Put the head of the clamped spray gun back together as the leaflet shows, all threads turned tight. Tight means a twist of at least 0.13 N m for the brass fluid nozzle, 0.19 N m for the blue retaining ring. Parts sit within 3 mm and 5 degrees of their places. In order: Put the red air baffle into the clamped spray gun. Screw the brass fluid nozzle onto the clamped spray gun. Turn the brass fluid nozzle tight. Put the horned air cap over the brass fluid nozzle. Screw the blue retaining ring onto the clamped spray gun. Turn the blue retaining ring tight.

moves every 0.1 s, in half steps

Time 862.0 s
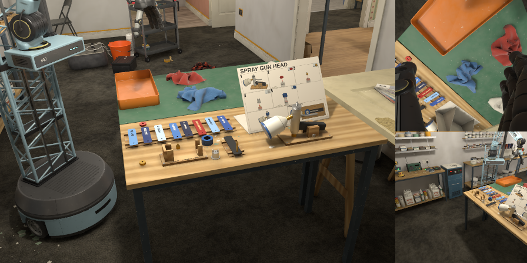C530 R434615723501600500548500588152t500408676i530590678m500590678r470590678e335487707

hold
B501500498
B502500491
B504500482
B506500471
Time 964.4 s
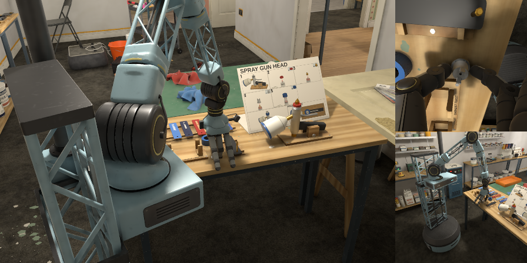C530 R514703559500600500525500403028t500473676i530620661m500524678r470622660e484528523

Rt500505499i500502498m500493498r500499500
R500498498500498500500t500501500i500505496m500499500r500503497
R500498498500500500500t500501500
Rt500504499i500504496m500495499r500504496
R500500500t500507498i500498501m500489496r500499500
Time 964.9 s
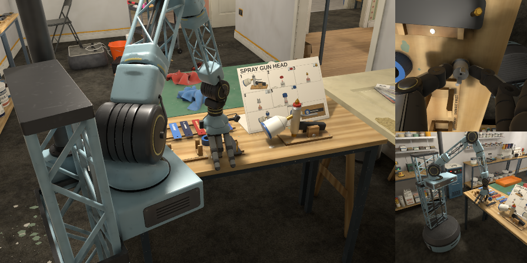C530 R514703559500600500525500403025t500474676i530621660m500522678r470619662e484528523

Rt500509497i500493506m500487495r500495504
Ri500493506m500488496r500494505
Rt500509497i500495504m500488496r500495503
Ri500495503r500496502
Ri500496503r500497502
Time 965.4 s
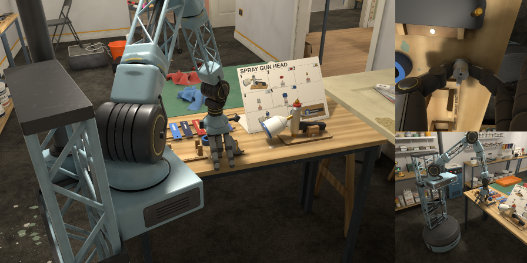C530 R514703559500600500525500403023t500475675i530609669m500521677r470609669e484528523

Rr500493504
R500500500500498500500r500492505
Ri500501499r500494503
Rr500495502
hold
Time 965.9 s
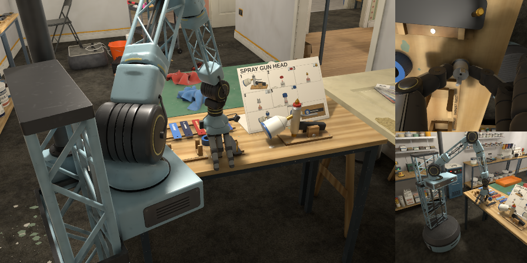C530 R514703559500600500526500403023t500475675i530605672m500521677r470601674e484528523

Rr500495502
Rr500495502
R500498500500502500500
hold
hold
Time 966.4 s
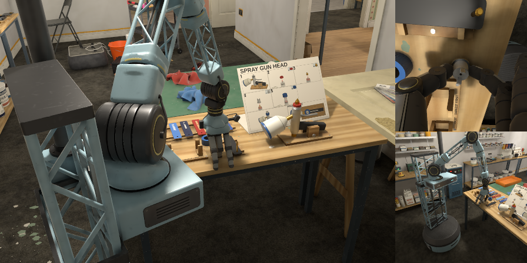C530 R514703559500600500525500403023t500475675i530603673m500521677r470595676e484528523

R500500498
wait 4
R500500500500498500500
hold
hold
hold
R500498500500502500500
